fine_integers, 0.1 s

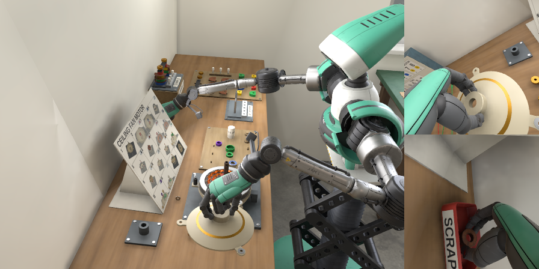R 783 -249 12, 45 -27 -85, 64 77 10, 28, tips 14 25 124, 23 68 126, 6 68 125, -10 43 56, -22 42 51. L 465 503 220, 0 1 -100, -97 -24 0, 39, tips 15 -20 124, 24 -73 126, 6 -74 125, -10 -43 56, -22 -42 51. Base. Camera 455 1283 926, 7 -85 -52, -99 -10 3
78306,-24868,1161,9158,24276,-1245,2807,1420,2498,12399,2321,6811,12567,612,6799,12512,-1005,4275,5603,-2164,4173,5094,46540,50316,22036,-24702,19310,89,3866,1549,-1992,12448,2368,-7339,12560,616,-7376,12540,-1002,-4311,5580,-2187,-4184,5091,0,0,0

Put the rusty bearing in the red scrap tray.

78196,-24871,1394,9157,24272,-1240,1295,1720,3898,12099,2195,5878,12345,612,6099,12312,-1018,4301,5586,-2087,4151,5107,46532,50287,22174,-24696,19306,88,2331,1645,-4085,11953,2236,-6318,12349,615,-6249,12215,-1015,-4339,5566,-2150,-4183,5085,2,-7,-2
